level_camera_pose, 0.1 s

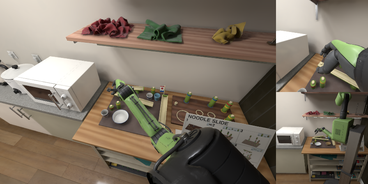R -168 542 570, -54 79 27, 11 -26 96, 47, tips 15 16 124, 23 78 125, 7 78 125, -10 40 66. Base. Head -40 45. Camera 793, 0 71 71, 100 0 0
R458636392446579527511474596047t500500500i500500500m500500500r500500500 B500500500 E500500

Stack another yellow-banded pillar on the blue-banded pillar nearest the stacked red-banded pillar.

R458635392446579527511474596048 B510500463
